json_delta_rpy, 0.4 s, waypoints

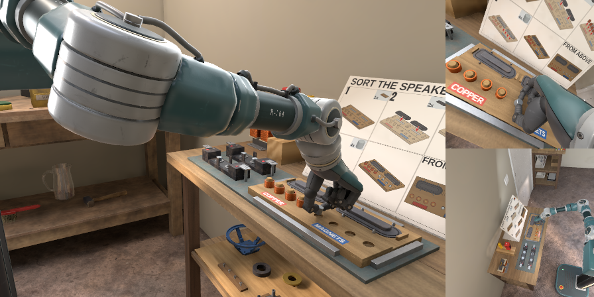R 509 -378 29, -10 15 -98, 99 1 -10, 4, tips 18 33 106, 19 59 109, 6 45 63, -10 43 56, -22 42 51. Base. Camera 58 -802 334, 46 84 -28, 88 -48 0

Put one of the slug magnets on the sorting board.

{"arm": {"position": {"x": 0.3, "y": -2.2, "z": -3.4}, "grip": 0.00, "thumb": {"thumb_x": 0.1, "thumb_y": 7.0, "thumb_z": -4.0}, "index": {"index_x": 1.4, "index_y": -10.0, "index_z": -5.2}, "middle": {"middle_x": 0.0, "middle_y": -0.3, "middle_z": -0.8}, "ring": {"ring_x": -0.2, "ring_y": 0.2, "ring_z": -0.3}, "little": {"little_x": 0.6, "little_y": -0.9, "little_z": -0.3}}, "base": {"forward": 0.0, "left": -0.1, "turn_left": 0.0}}
